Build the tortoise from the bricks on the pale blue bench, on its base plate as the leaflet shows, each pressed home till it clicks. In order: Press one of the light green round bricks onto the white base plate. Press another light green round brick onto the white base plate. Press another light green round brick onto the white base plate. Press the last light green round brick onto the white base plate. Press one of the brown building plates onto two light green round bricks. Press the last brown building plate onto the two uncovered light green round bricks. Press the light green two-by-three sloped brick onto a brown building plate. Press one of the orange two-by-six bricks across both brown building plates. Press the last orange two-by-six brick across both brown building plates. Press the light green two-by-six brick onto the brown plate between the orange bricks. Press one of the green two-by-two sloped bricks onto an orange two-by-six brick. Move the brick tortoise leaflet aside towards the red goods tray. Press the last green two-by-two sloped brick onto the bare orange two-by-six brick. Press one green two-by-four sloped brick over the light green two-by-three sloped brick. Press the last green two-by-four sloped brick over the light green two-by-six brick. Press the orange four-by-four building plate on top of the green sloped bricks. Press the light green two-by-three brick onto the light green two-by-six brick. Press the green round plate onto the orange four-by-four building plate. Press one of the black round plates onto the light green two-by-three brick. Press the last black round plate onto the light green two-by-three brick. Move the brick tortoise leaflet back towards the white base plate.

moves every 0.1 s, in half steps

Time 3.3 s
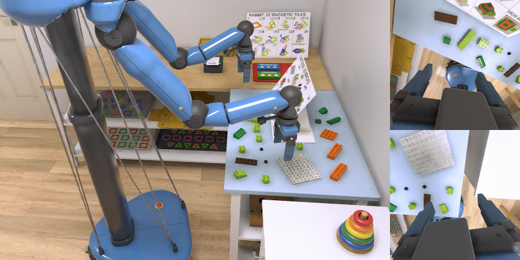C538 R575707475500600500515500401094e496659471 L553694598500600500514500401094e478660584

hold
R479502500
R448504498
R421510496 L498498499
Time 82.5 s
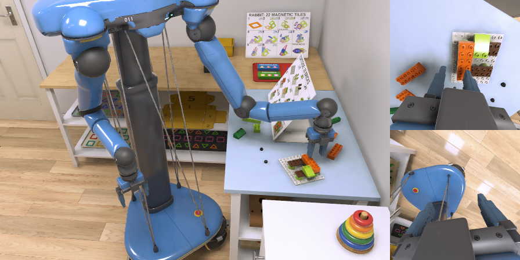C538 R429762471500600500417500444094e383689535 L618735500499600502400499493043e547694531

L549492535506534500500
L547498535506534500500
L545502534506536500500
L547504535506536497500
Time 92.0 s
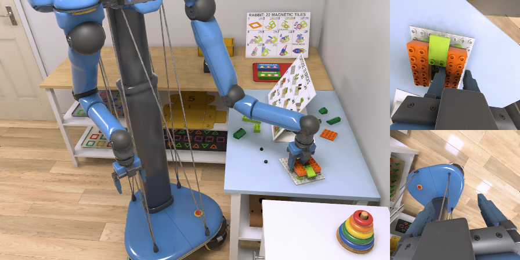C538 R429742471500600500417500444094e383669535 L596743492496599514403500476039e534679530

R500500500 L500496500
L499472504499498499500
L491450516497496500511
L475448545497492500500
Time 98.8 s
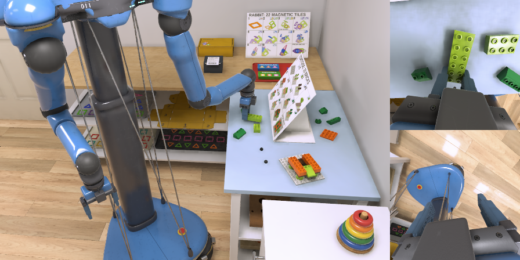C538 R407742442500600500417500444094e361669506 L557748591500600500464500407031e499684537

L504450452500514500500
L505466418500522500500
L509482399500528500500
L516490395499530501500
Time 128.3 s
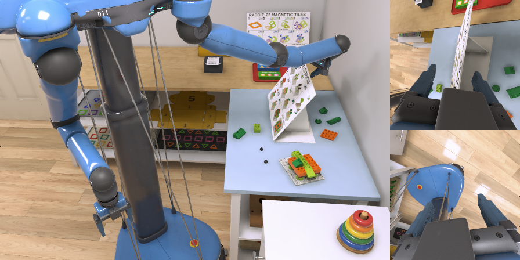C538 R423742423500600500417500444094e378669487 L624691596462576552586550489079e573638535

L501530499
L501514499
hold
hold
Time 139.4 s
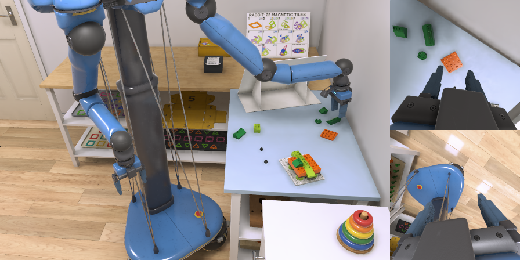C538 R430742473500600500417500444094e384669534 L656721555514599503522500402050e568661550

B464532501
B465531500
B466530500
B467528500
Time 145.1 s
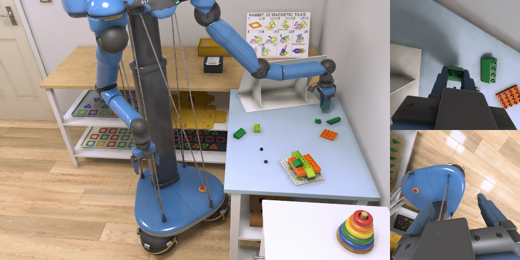C538 R436762517500600500417500444094e390689581 L659743599514599502514500401031e571684597

L481480453501536501500
L481486453500538500500
L480490454500538500500
L481492455500538500500
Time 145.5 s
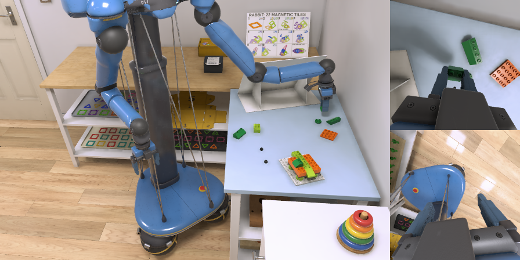C538 R436762517500600500417500444094e390689581 L656740590514599499489501401031e567687594

L480494454499538501500
L480494454499536501500
L480494454500536500500
L480494454500538500500
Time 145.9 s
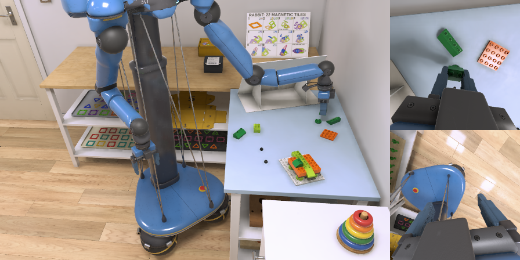C538 R436762517500600500417500444094e390689581 L651738578513599495458501409031e564689591

L480492454500538500500
L480492454500536500500
L481492455500536500500
L480494454499538501500
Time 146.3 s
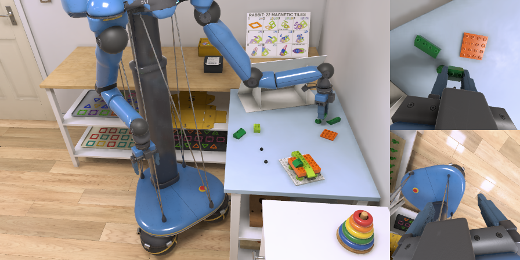C538 R436762517500600500417500444094e390689581 L647737569511599492437501422031e562691588

L480494454499538501500
L480494454500536500500
L480492454500536500500
L479492455500536500500
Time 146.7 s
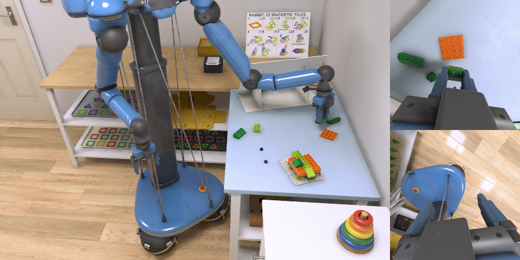C538 R436762517500600500417500444094e390689581 L642735558508599489416500446031e561691584

L480492454500538500500
L480494457499538501500
L480492457499536501500
L480492457500536500500
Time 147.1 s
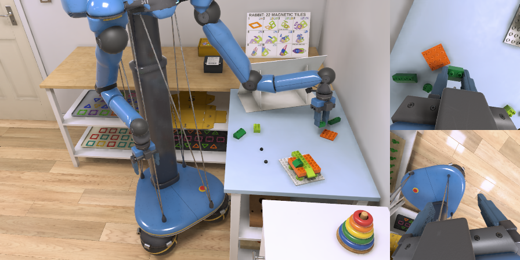C538 R436762517500600500417500444094e390689581 L637734548504599487404500472031e561691581

L480492454500538500500
L480494454500538500500
L479494455500536500500
L479492455500536500500
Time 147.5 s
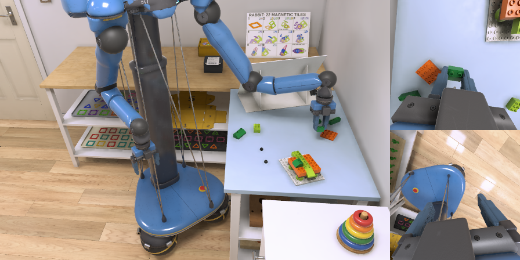C538 R436762517500600500417500444094e390689581 L633732538500599487400500501031e560690577

L480492454499538501500
L480492454499538501500
L480492457500536500500
L480492457499536499500
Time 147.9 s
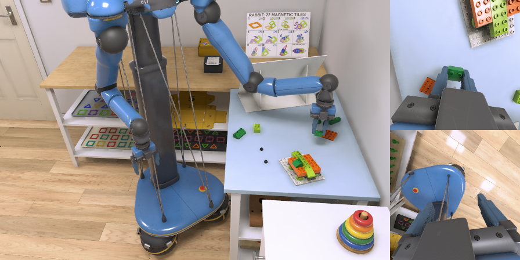C538 R436762517500600500417500444094e390689581 L628731528496599487404500529031e561688572

L480492457499538499500
L480494457500536500500
L479494455500536500500
L480492457500538500500
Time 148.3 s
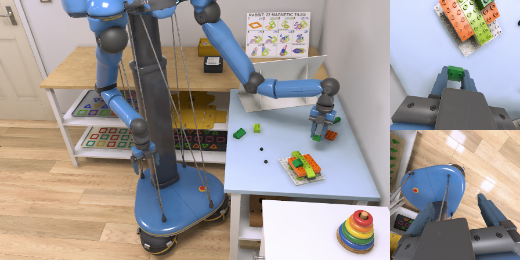C538 R436762517500600500417500444094e390689581 L624729519493599488416500555031e561686567

L480492457500538500500
L480492457500536500500
L480492457500536500500
L480492457500536500500
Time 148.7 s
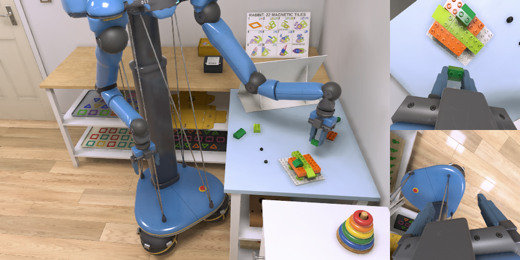C538 R436762517500600500417500444094e390689581 L619728509490599491435500576031e561682561

L480494457500538500500
L480494457500538500500
L480496457500536500500
L480500460500536500500
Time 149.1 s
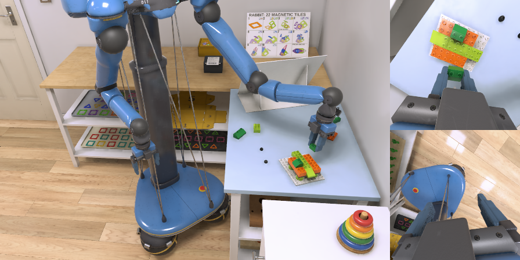C538 R436762517500600500417500444094e390689581 L615727501488599494456500590031e562678554

L483510465500530500500
L488518475500522500500
L495514487500512500500
L498506496
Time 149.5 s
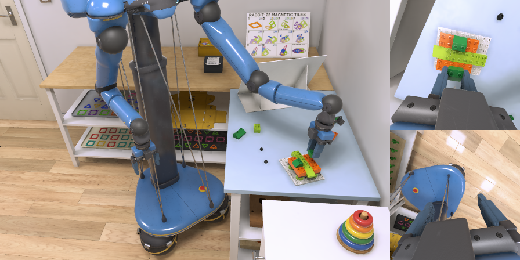C538 R436762517500600500417500444094e390689581 L612730494487599497476499597031e562675550

L499502499
hold
hold
hold
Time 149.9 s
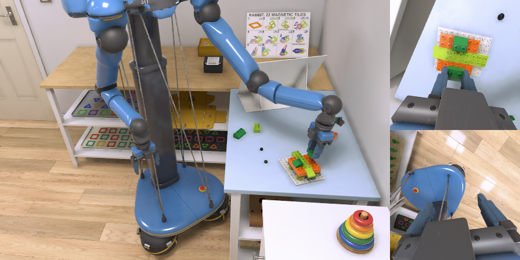C538 R436762517500600500417500444094e390689581 L612730494487599497476500597031e562675550

L500510503
L500520503
L500524503
L501522501
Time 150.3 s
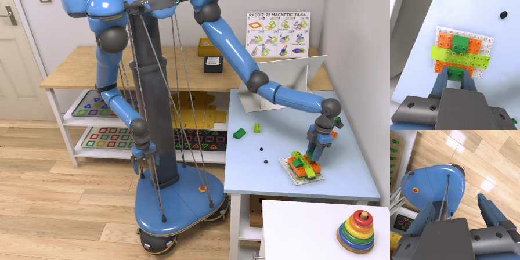C538 R436762517500600500417500444094e390689581 L612734494487599497476499597031e561675550

L500520500
L500516500
L500510500
L500510500
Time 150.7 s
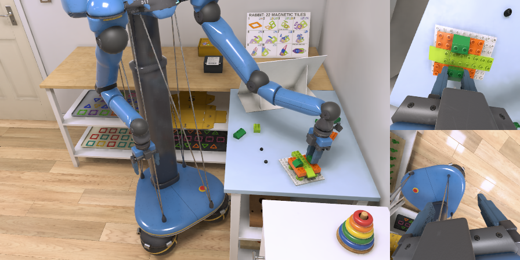C538 R436762517500600500417500444094e390689581 L612738494487599497476499597031e562675550

L500518500
L499526501
L499524501501500501500
L499522501
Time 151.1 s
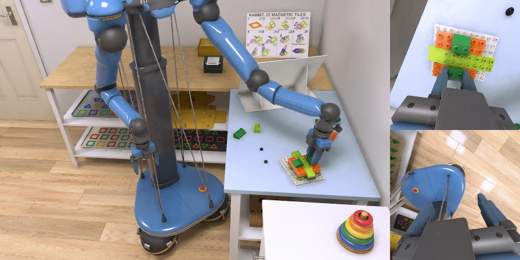C538 R436762517500600500417500444094e390689581 L612739494487599497476500597031e562674550

hold
hold
L499510501500500500500
L499502501500500500510
L499500501500500500508
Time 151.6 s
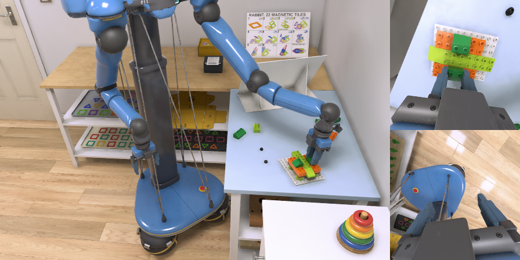C538 R436762517500600500417500444094e390689581 L612739494487599497476500597031e562675550

hold
hold
L497494500
L500468500
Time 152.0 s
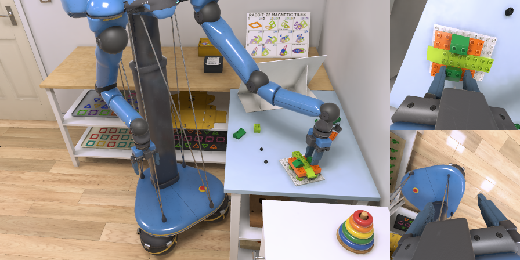C538 R436762517500600500417500444094e390689581 L612738494487599497476500597039e561676551

L497442503499496501540
L486436515497482500540
L474448531499470499540
L469470536499464499540
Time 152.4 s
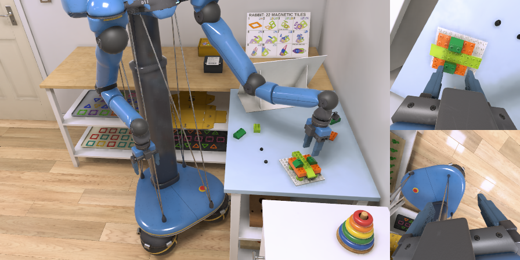C538 R436762517500600500417500444094e390689581 L609726497488599494464501593056e558681554

L467490535499462499526
L469504536499460499500
L470510535499462499500
L470512535499462499500
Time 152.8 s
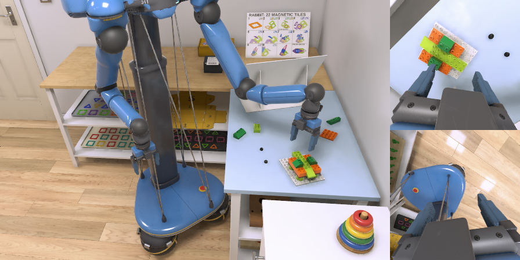C538 R436762517500600500417500444094e390689581 L602726505492599490439504579082e550690563

L469510536499462499500
L467510538499462499500
L467512538499462499500
L467514538499462499500
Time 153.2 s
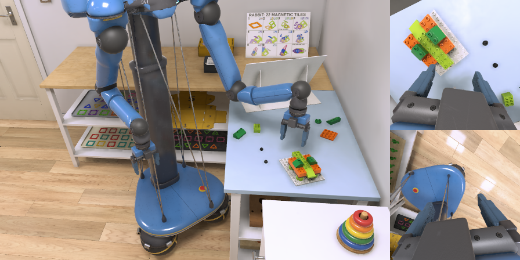C538 R436762517500600500417500444094e390689581 L595728513497599486419506558082e541698571

L466512539500464497500
L462512541501464499500
L456514544501462499500
L449514548501462499500
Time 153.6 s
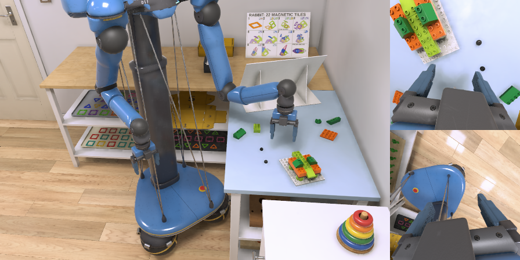C538 R436762517500600500417500444094e390689581 L587731523503599486406507532082e530703580

L445514553501464501500
L438514557501464501500
L431514559503464503500
L433514558504462504500
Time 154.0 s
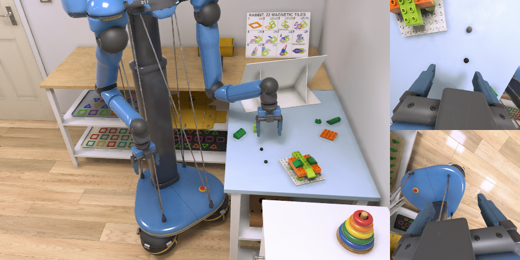C538 R436762517500600500417500444094e390689581 L575734533506599488401507508082e516706592

L441514552504462504500
L448514544504464504500
L455514540504464504500
L459512535504464504500
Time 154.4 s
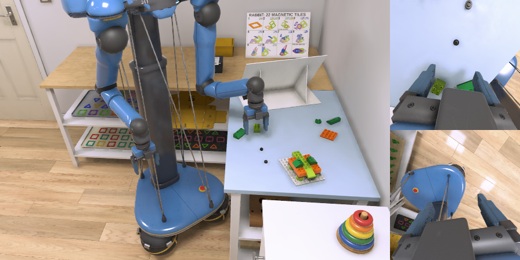C538 R436762517500600500417500444094e390689581 L562737545506600494403504476082e506706603

L462510532504464504500
L466510531504462504500
L467512529503462506500
L468510528503464506500
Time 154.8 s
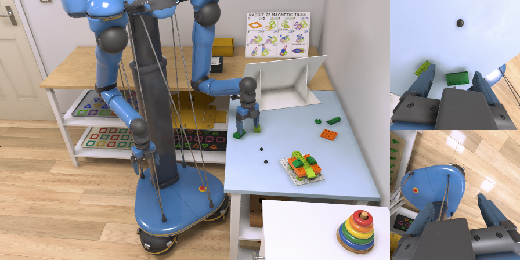C538 R436762517500600500417500444094e390689581 L554739552504600498414502450082e500705610

L470510527503464506500
L470510527503464506500
L471510525502466504500
L484506515500478503500
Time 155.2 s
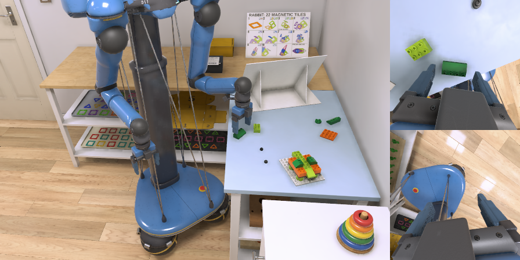C538 R436762517500600500417500444094e390689581 L547742558501600500430501428082e495703615

L496502504
L500500500
hold
L500504500
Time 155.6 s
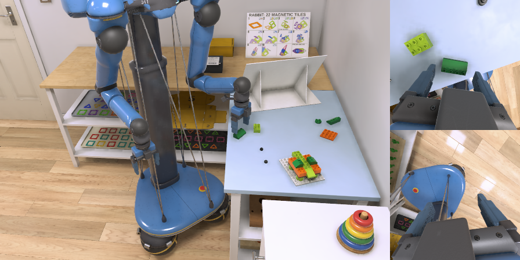C538 R436762517500600500417500444094e390689581 L547742559500600500433500426082e494703616

L499526501
L500546503
L500544503
L500532500
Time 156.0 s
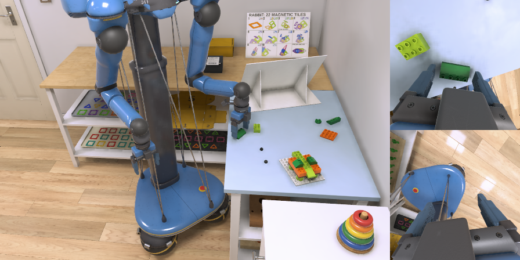C538 R436762517500600500417500444094e390689581 L547749559500600500433500426082e493703617

L500516500
hold
hold
L500498500500500500460
L500500500501500501460
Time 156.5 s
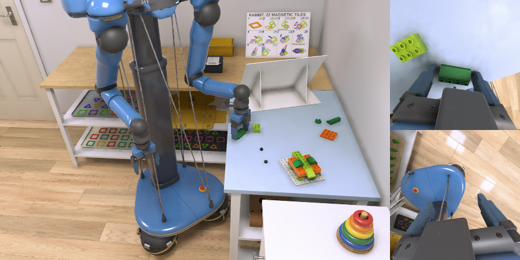C538 R436762517500600500417500444094e390689581 L547752559500600500433500426082e493702617

L500500500500500500460
L500500500500500500500
L499498499500500500460
L500498500500500500490
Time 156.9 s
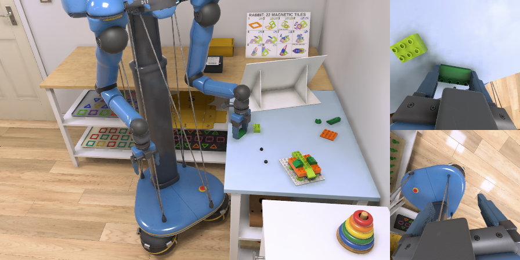C538 R436762517500600500417500444094e390689581 L546752559500600501433500426063e493703617

L500494500500500500490
L503472497500500500490
L511448488499502499500
L533446462497510494500
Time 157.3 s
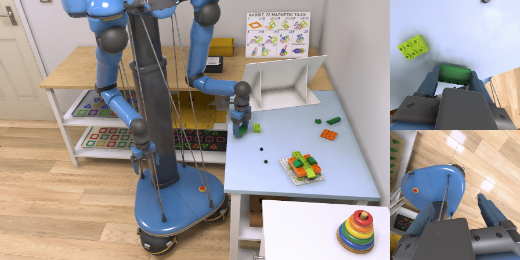C538 R436762517500600500417500444094e390689581 L547746558500600500432500427062e494703616

L554456436496516493500
L567468420494520492500
L571476415493520490500
L569480417491520489500
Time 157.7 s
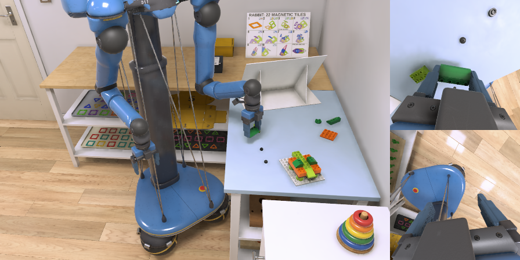C538 R436762517500600500417500444094e390689581 L561738542506600495423502437062e508707601

L569480417491520489500
L569480417493520490500
L568480418494520495500
L568482418497518497500
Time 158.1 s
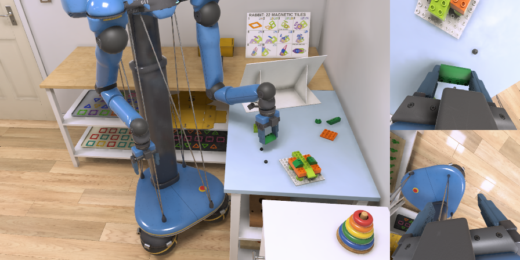C538 R436762517500600500417500444094e390689581 L576734524511599489414504449062e521705586

L566482417500518500500
L564482417504518504500
L562482419506518505500
L562482421509518505500
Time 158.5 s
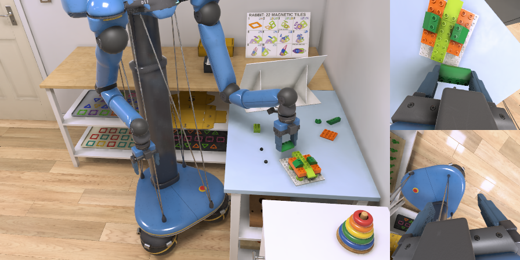C538 R436762517500600500417500444094e390689581 L590730505507599491408502461062e537698568

L562484421510516507500
L561486423510516507500
L556492429509514505500
L541506448506510503500
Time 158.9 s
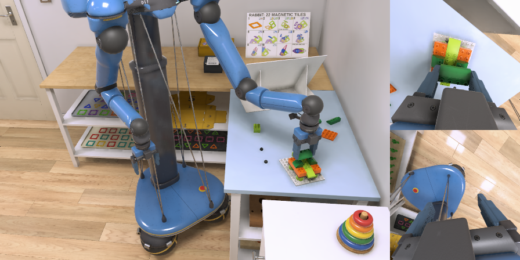C538 R436762517500600500417500444094e390689581 L603728489501600498404500473062e552682550

L524516471504508501500
L511516488
L504506496
L501502499
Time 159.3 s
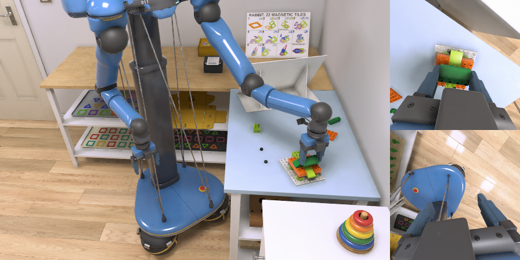C538 R436762517500600500417500444094e390689581 L607730484500600500403500476062e555676545

hold
hold
hold
L500510497
L501520496
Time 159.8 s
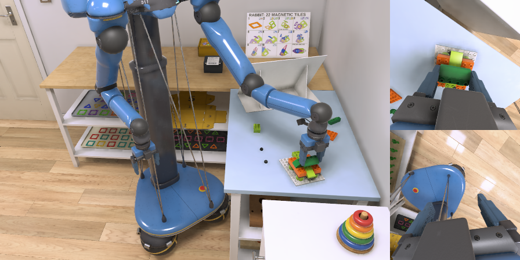C538 R436762517500600500417500444094e390689581 L607731484500600500403500476062e556676545

L501522496
L500520500
L499520501
L500518503
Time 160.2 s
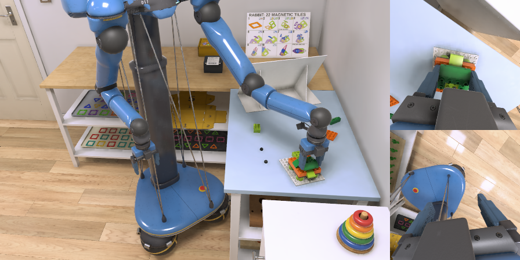C538 R436762517500600500417500444094e390689581 L607736484500600500403500476062e556675545

L500512500
L500510500
L499522501
L499534501501502501500
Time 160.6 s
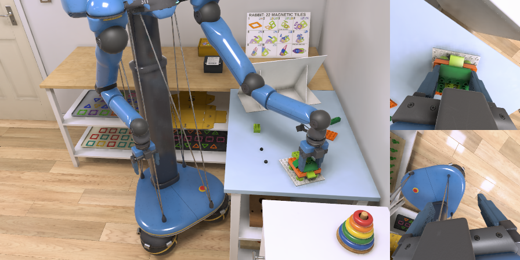C538 R436762517500600500417500444094e390689581 L607739484500600500403500476062e556675544

L499534501
hold
L497532503
hold
